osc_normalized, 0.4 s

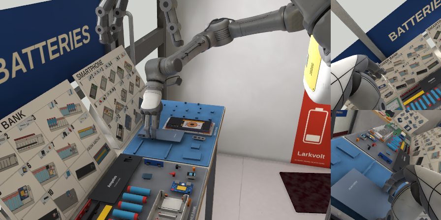R 623 41 891, -2 1 -100, -1 100 1, 59, tips 13 14 134, 26 88 135, 7 91 136, -11 45 62. L 483 506 1346, 0 0 -100, -100 0 0, 104, tips 9 10 133, 25 -112 135, 6 -113 135, -11 -113 131. Base. Camera 299 1016 1464, 25 -87 -43, -96 -27 -1

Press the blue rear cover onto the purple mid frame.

[0.001, -0.001, 0.061, 0.000, 0.000, 0.000, 0.15, 0.000, 0.000, 0.000, 0.000, 0.000, 0.000, 0.000, 0.000, 0.000, 0.000, 0.000, 0.000, 0.000, 0.000, 0.000, 0.000, 0.000, 0.000, -1.00, 0.000, 0.000, 0.000, 0.000, 0.000, 0.000, 0.000, 0.000, 0.000, 0.000, 0.000, 0.000, 0.000, 0.000, 0.000]
